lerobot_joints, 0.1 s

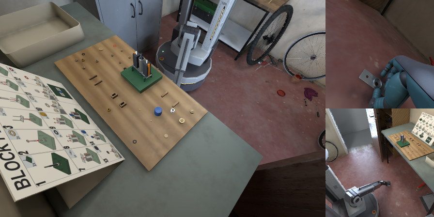R joints -22 55 141 -28 -18 38, 641 220 6, 5 1 -100, 99 13 5, 15, tips 17 24 104, 17 71 105, 7 36 86, -9 31 79, -18 32 70. Torso joints 56. Base. Camera 1249 442 1325, -46 -21 -86, -57 82 11
{"j1.pos": -21.6, "j2.pos": 55.1, "j3.pos": 140.6, "j4.pos": -28.2, "j5.pos": -18.2, "j6.pos": 38.1, "grip.pos": 16, "thumb_x.pos": 16.7, "thumb_y.pos": 23.6, "thumb_z.pos": 104.3, "index_x.pos": 17.0, "index_y.pos": 71.4, "index_z.pos": 105.4, "middle_x.pos": 6.8, "middle_y.pos": 36.0, "middle_z.pos": 86.3, "ring_x.pos": -8.6, "ring_y.pos": 31.1, "ring_z.pos": 78.6, "little_x.pos": -17.9, "little_y.pos": 31.8, "little_z.pos": 70.2, "t1.pos": 55.8, "forward.pos": 0.0, "left.pos": 0.0, "turn_left.pos": 0.0}

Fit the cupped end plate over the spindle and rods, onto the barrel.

{"j1.pos": -21.6, "j2.pos": 54.5, "j3.pos": 145.7, "j4.pos": -29.4, "j5.pos": -17.5, "j6.pos": 39.3, "grip.pos": 16, "thumb_x.pos": 16.8, "thumb_y.pos": 23.6, "thumb_z.pos": 103.9, "index_x.pos": 16.9, "index_y.pos": 70.5, "index_z.pos": 104.9, "middle_x.pos": 6.7, "middle_y.pos": 36.0, "middle_z.pos": 86.5, "ring_x.pos": -8.7, "ring_y.pos": 30.9, "ring_z.pos": 78.2, "little_x.pos": -17.7, "little_y.pos": 32.0, "little_z.pos": 70.1, "t1.pos": 55.8, "forward.pos": -0.1, "left.pos": -0.1, "turn_left.pos": 0.0}
